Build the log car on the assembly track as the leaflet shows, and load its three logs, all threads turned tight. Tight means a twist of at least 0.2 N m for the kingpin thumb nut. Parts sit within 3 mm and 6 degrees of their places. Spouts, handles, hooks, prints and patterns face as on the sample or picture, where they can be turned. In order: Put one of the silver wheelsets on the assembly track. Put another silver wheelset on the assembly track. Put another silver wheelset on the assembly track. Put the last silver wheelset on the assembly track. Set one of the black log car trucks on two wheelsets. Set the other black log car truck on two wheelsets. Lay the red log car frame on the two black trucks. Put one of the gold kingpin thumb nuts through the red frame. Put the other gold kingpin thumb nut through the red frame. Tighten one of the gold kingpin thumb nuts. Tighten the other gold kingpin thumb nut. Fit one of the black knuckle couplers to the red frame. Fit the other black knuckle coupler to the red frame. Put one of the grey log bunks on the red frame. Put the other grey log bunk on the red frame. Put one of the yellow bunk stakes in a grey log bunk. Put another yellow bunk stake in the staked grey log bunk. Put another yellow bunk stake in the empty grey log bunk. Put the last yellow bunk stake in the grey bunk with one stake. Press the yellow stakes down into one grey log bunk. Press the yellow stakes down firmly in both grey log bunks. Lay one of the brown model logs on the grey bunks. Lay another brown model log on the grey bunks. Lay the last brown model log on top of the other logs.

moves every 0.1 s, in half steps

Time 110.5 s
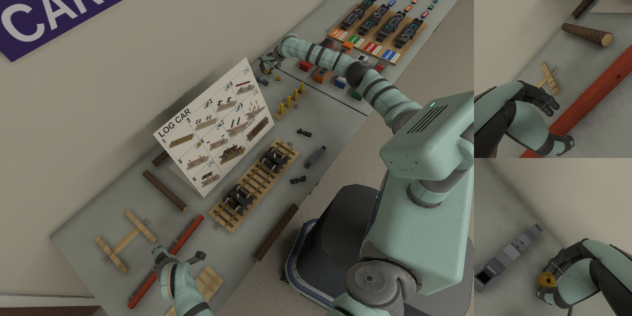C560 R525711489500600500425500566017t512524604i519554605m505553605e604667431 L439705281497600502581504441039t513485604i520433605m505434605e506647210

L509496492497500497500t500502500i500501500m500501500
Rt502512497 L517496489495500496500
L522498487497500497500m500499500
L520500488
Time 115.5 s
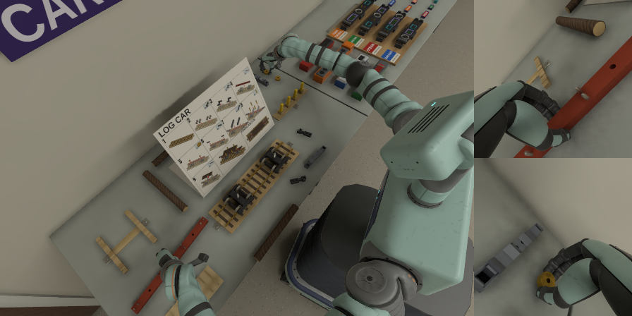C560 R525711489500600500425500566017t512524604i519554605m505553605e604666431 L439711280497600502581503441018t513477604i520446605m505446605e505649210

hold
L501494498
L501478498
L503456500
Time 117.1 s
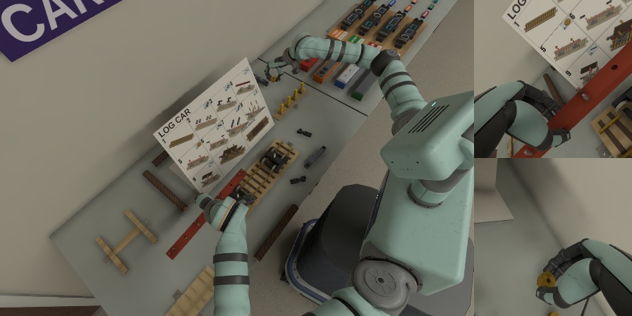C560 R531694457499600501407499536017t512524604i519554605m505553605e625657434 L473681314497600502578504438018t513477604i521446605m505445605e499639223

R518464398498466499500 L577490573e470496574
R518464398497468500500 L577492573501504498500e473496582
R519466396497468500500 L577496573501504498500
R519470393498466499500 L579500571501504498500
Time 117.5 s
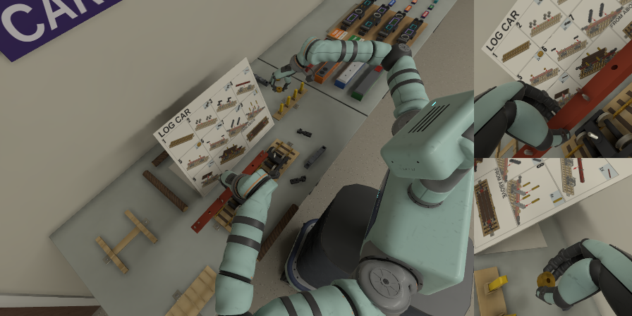C560 R534687435500600501401500512017t512524604i519554605m505553605e631652434 L490680330497600502577503436018t513477604i521446605m505445605e493637241

R518474392498466499500 L576502571500504500500
R518478392497466500500 L571502568
R518480392497466500500 L560512556503502500500
R518480392497468500500 L546522539
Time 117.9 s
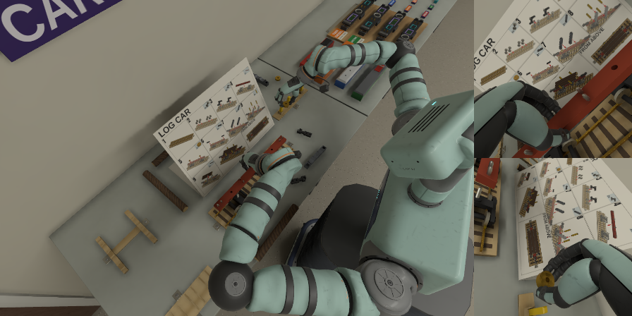C560 R538683412500600501401500487016t512524604i519554605m505552604e632650434 L505682345497600502575504434018t513477604i521446605m505445605e492636261

R518482395498470499500t500512497m501497499 L524530518500502500500
R516484404500472500500 L509532505
R511488425499478502500 L503520500
R507490448497484500500
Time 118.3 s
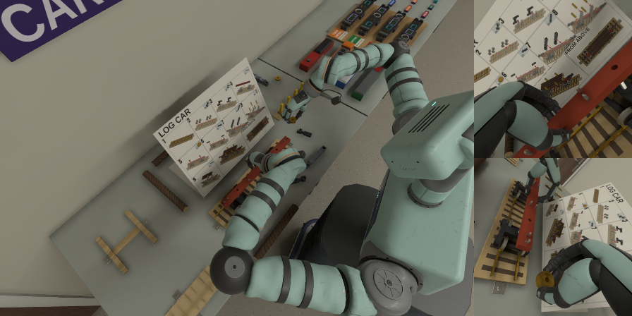C560 R541681392500600501405500468016t511524604i519554605m506552605e627650434 L509688348497600502575503434018t513477604i521446605m505445605e492639266

R505492473
R503496490
R503498497500498500500
Rt502512497
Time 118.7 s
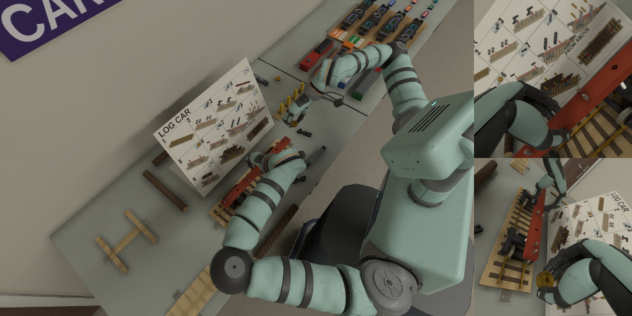C560 R542680389500600500407500464016t511524604i519554605m506553605e626650434 L509688348497600502575504434018t513477604i521446605m505445605e492639266

R500496497
hold
hold
L501496496
R503496500 L500496494t504477492
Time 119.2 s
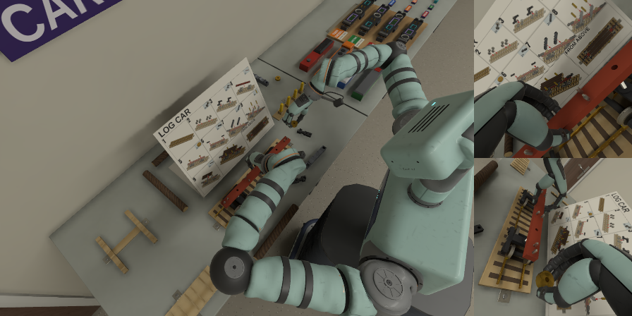C560 R542680389500600500407500464016t512524604i519554605m506553605e626650434 L509688348497600502575503434018t513477604i521446605m505445605e492639266

hold
Rt503512497
R500498497
hold
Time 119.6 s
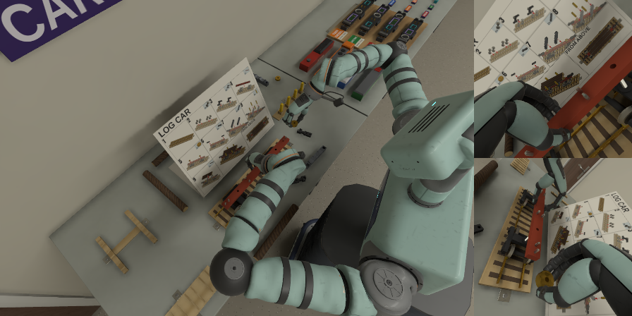C560 R542680389500600500407500464016t512524605i519554605m506552605e626650434 L508688348497600502575503434018t513477605i521446605m505446605e492639265

L500500497
L500504497
L500506497498500499500
L503506497
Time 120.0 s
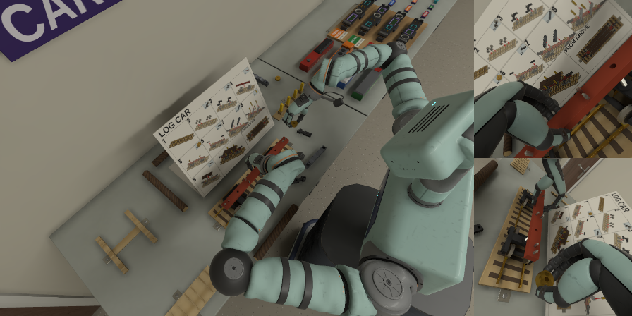C560 R542680389500600500407500464016t513525605i519555605m506552605e626650434 L508690348498600502575503434018t514477605i521446605m505446605e491640265

L503504497
hold
L501498498
hold
hold
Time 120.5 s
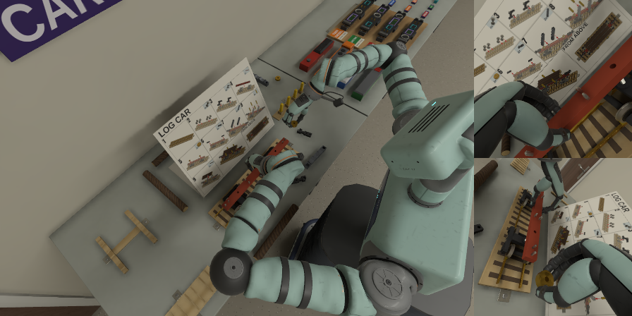C560 R542680389500600500407500464016t513525605i519555605m506552605e626650434 L508691348498600501575502434018t514477605i521446605m505446605e491641266

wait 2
L500498497503502500500
hold
L501500496
L503502497t502477492
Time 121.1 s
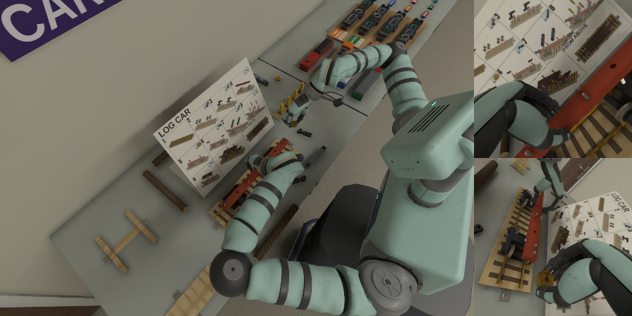C560 R542680389500600500407500464016t513525605i519555605m506552605e626650434 L508691348498600503574503433018t514477605i521446605m505446605e491642265

hold
L501500498
L500500497
hold
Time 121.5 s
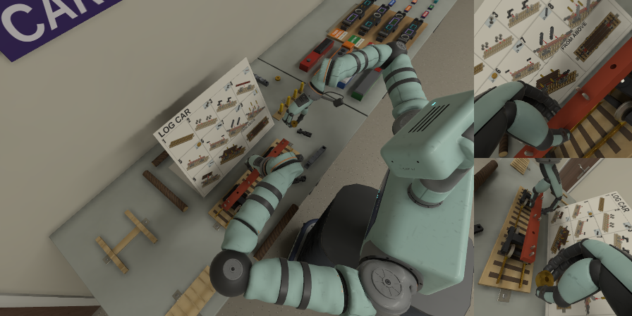C560 R542680389500600500407500464016t513525605i519555605m506552605e626650434 L508692348498600503574503433018t513477605i521446605m505446605e491642265

L503498497
hold
hold
L501502498
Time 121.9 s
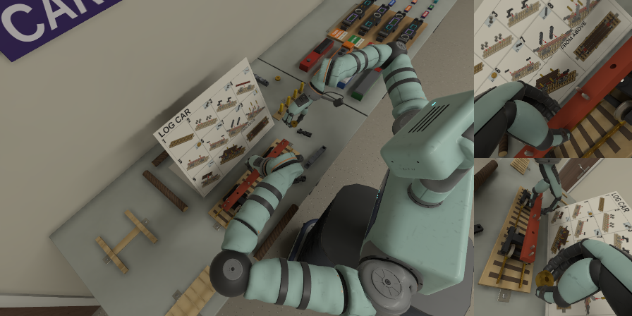C560 R542680389500600500407500464016t513525605i519555605m506552605e626650434 L508692348498600503574503433018t513477605i521446605m505446605e491643265

L501508498
L500512497
L500514497
L501512498
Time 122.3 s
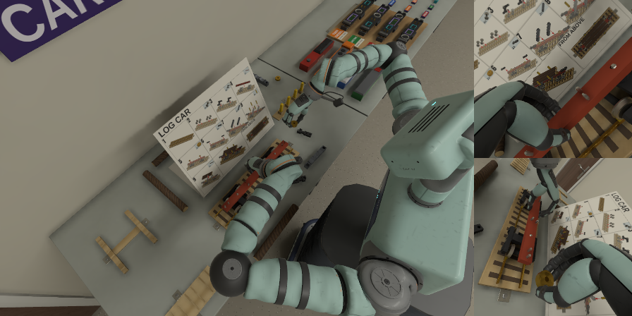C560 R542680389500600500407500464016t513525605i519555605m506552605e626650434 L508696348498600503574503433018t513477605i521446605m505446605e491645265

L503510497
hold
hold
hold
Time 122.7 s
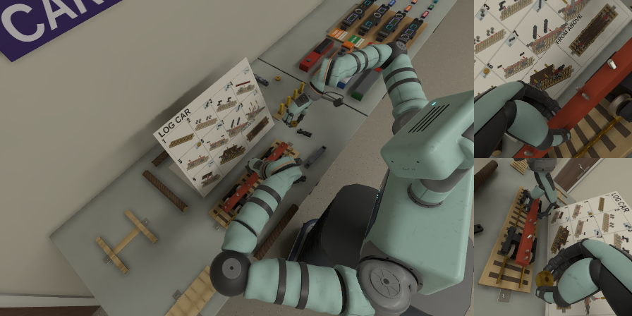C560 R542680389500600500407500464016t513525605i519555605m506552605e626650434 L508697348498600503574503433018t513477605i521446605m505446605e491646265

hold
L501498498t501486496i498508498m500506498
Lt500498500i500501500m500501500
Lt500501500i500499500m500499500
Lt500501500i500499500m500499500
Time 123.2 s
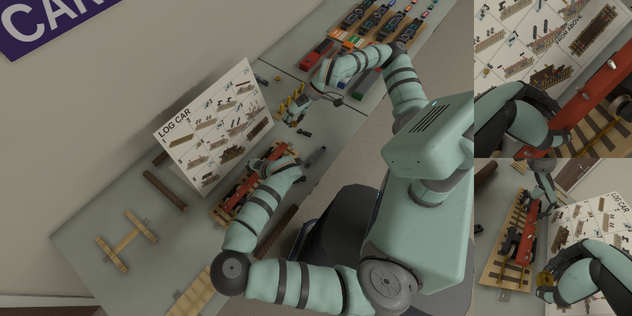C560 R542680389500600500407500464016t513525605i519555605m506552605e626650434 L508697348498600503574503433021t513478605i520445606m505445605e491646265

L500498497t500501500i500498500m500498500
Lt500502500i500497500m500497500
Lt500506500i500494500m500494500
Lt500505500
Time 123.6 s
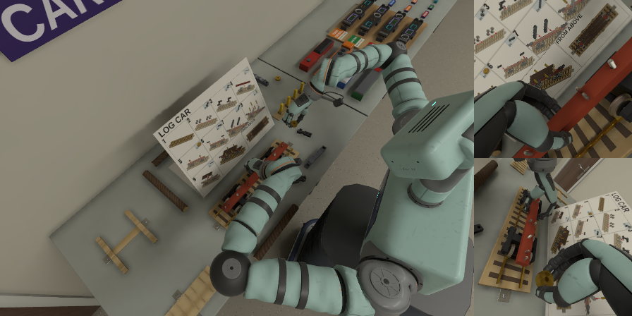C560 R542680389500600500407500464016t513525605i519555605m506552605e626650434 L508697348498600503574503433030t513482605i520440606m505440605e491646265

Lt500503500
hold
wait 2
R503492497
R501482496
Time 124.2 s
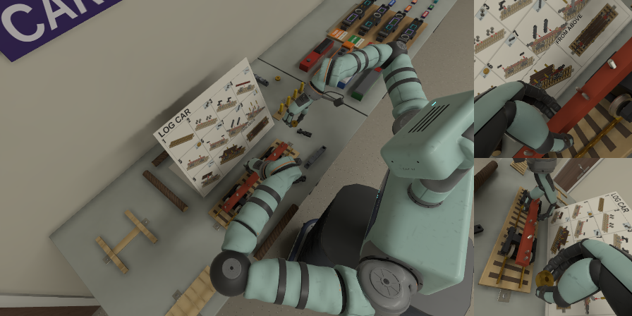C560 R542680389500600500407500464016t513525605i519555605m506552605e626650434 L508697348498600503574503433033t513484605i520438606m505438605e491646265

R493478489500502500500 L503490497
R484488476500506500500 L503472497
R471498460500510500500 L496462492500504500500
R454504443500514500500 L485464477500512500500
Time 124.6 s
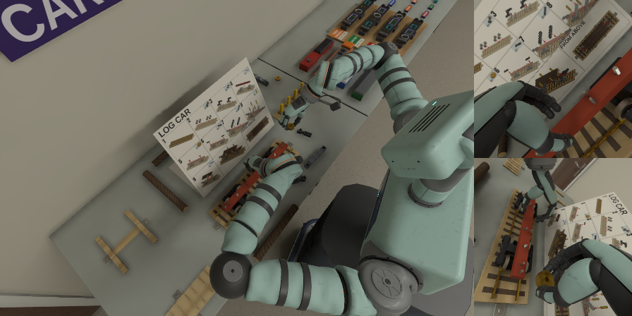C560 R537678383500600499405500470016t513525605i519555605m506552605e618650434 L507692347498600502573503431033t513484605i520438606m505438605e491643264

R444506430500518500500 L471464460498524499500
R439506423502520501500 L455460441498538499500
R438508419500520503500 L444458427498546499500
R438508419499520502500 L440462419497550500500
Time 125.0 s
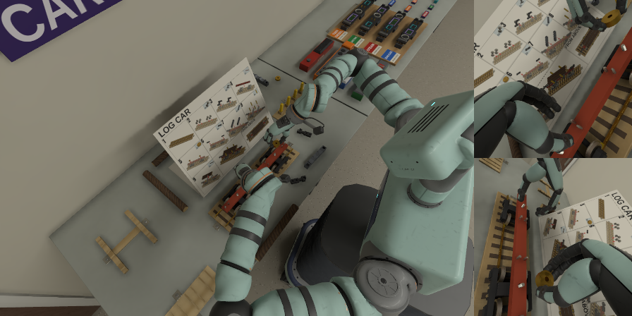C560 R523681367500600500401500484016t513525605i520555605m506552605e595652429 L497684334500600501549501413033t513484605i520438606m505438605e492642243

R439508420499522502500 L437468416497554500500
R439508423499522502500 L436478415497554500500
R439508423499520502500 L436488418499552502500
R439508423500520503500 L439498423499550502500
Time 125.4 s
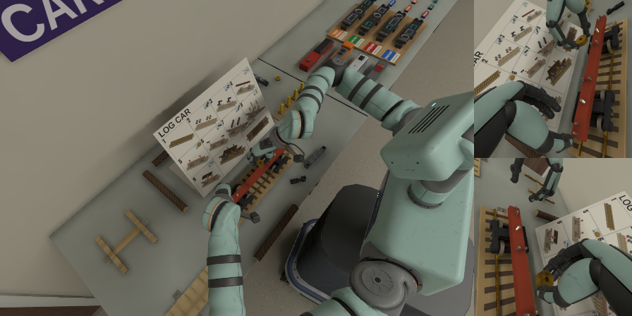C560 R509683350500600499400500500016t513525605i520555605m506552605e573650416 L482681315500600501512501401033t513484605i520438606m505438605e499643222

R438508425500520503500e420500418 L447504432497544500500
R440508426499520502500e430502415 L463504448497534500500
R446506431499518502500t501512496i500493498m499497499e442500417 L479502469499522502500
R457506443499516502500 L492496488
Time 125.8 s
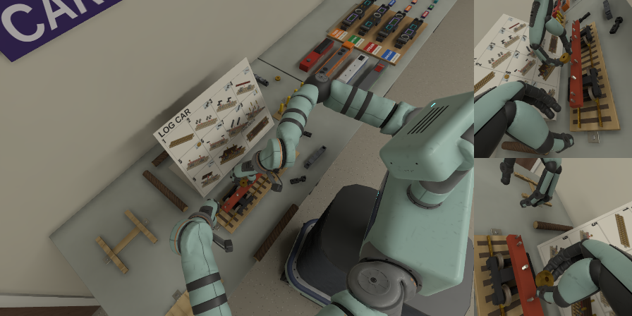C560 R496686334500600500401500514016t513525604i520555605m505553605e557648398 L474682305500600500490500400033t513484605i520438606m505438605e501645217

R469506459499512502500 L501496498
R482510477499506502500
R494512492
R501506498499502502500
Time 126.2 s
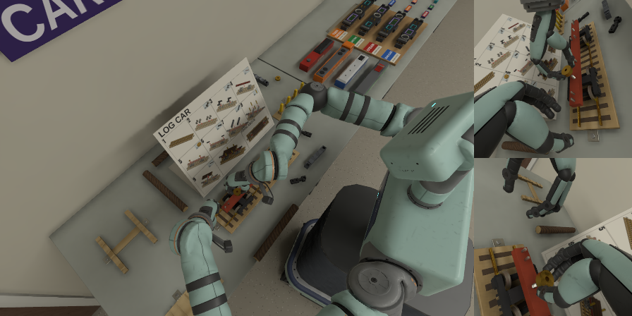C560 R492688329500600499402500519016t512525604i521555605m505553605e553649390 L474682305500600500490500400033t513484605i520438606m505438605e501645217

hold
hold
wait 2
R503496503
R503496505 L505496504
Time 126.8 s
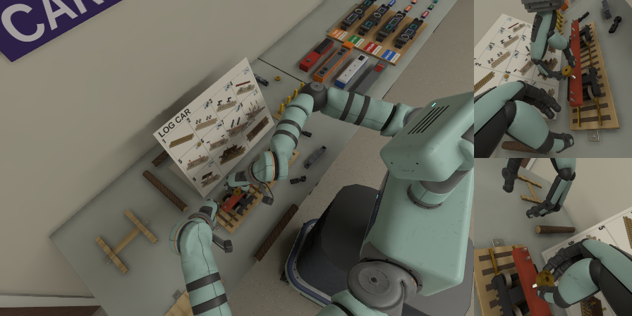C560 R492688329499600499402500519016t512525604i521555605m505553605e553649390 L474682305500600500490500400033t513484605i520438606m505438605e501645217

hold
hold
hold
R503500500502498504500
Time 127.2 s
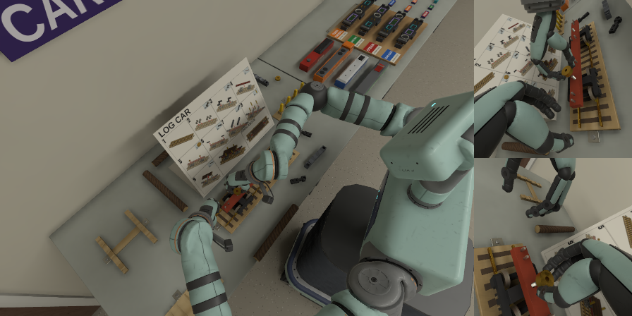C560 R492688330499600499402500519016t512525604i521555605m505553605e553649390 L474682306500600500490500400033t513484605i520438606m505438605e501645217

R503504500503498505500
R504508501
R504512501
R503514500
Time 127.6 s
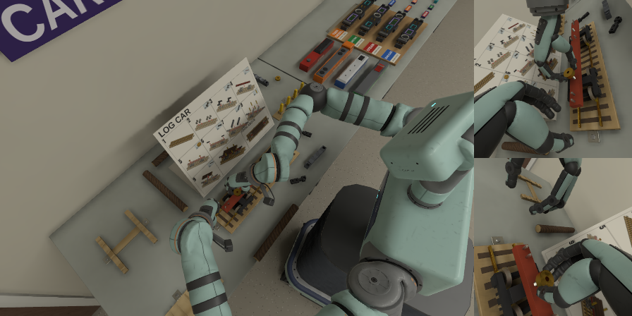C560 R492691330497600501402497518016t512525604i521555605m505553605e553651391 L474682306500600500490500400033t513484605i520438606m505438605e501645217

R503514500
hold
hold
hold
Rt501506499i499496499m500499500
